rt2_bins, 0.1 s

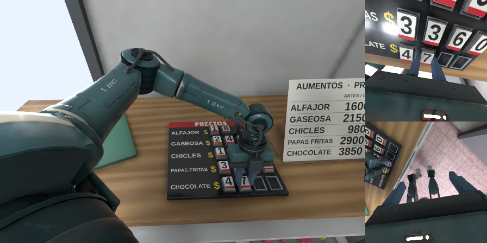R 396 -129 274, 0 0 -100, 0 -100 0, 110. L 434 99 36, -14 -15 -98, 68 -74 2, 27. Base. Head 40 40. Camera 94 55 509, 59 49 -64, 64 -77 0

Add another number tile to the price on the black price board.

0 128 128 128 128 128 128 0 128 128 128 128 128 128 254 128 128 128 128 128
